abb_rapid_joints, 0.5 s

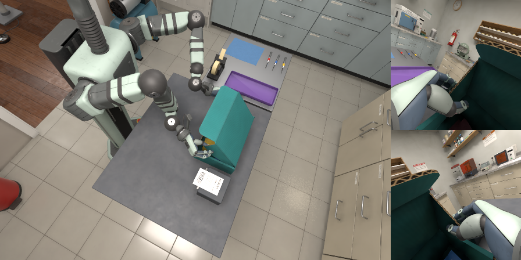R joints 120 -16 22 114 85 39 157, 575 -180 151, 95 21 -23, 22 -98 1, 0, tips 13 33 104, 19 46 107, 3 46 105, -11 42 103. L joints 100 34 53 113 -9 74 13, 611 87 150, 77 -59 -22, -61 -79 -1, 28, tips 12 -20 104, 17 -61 104, 3 -59 105, -11 -57 102. Torso joints 715. Base. Camera 562 -491 929, -9 44 -89, 95 30 5
T_ROB_R: MoveAbsJ [120.0,-16.2,22.3,114.3,84.5,38.8,157.0], vmax, fine, tool0;
T_ROB_R: g_MoveTo 0.3;
T_ROB_R: Set_thumb [13.3,33.0,103.7];
T_ROB_R: Set_index [18.6,46.2,106.5];
T_ROB_R: Set_middle [3.5,45.7,105.1];
T_ROB_R: Set_ring [-11.1,42.3,102.6];
T_ROB_L: MoveAbsJ [100.1,33.5,52.9,112.7,-9.0,74.4,13.2], vmax, fine, tool0;
T_ROB_L: g_MoveTo 28.2;
T_ROB_L: Set_thumb [12.1,-19.5,104.2];
T_ROB_L: Set_index [16.9,-61.1,104.2];
T_ROB_L: Set_middle [3.3,-59.5,104.9];
T_ROB_L: Set_ring [-10.6,-56.9,102.2];
Set_torso [714.6];
Set_base [0.0,0.0,0.0];

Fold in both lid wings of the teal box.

T_ROB_R: MoveAbsJ [120.1,-16.1,22.4,114.4,84.0,39.0,156.5], vmax, fine, tool0;
T_ROB_R: Set_thumb [13.5,44.0,99.7];
T_ROB_R: Set_index [17.1,35.5,102.7];
T_ROB_R: Set_middle [3.5,44.6,104.5];
T_ROB_R: Set_ring [-10.0,39.0,101.0];
T_ROB_L: MoveAbsJ [84.5,42.4,82.3,118.4,19.6,73.6,15.2], vmax, fine, tool0;
T_ROB_L: g_MoveTo 49.2;
T_ROB_L: Set_thumb [12.5,-7.6,104.0];
T_ROB_L: Set_index [17.7,-71.9,104.9];
T_ROB_L: Set_middle [3.0,-71.9,105.0];
T_ROB_L: Set_ring [-10.7,-71.8,102.2];
Set_base [0.0,-0.1,0.0];
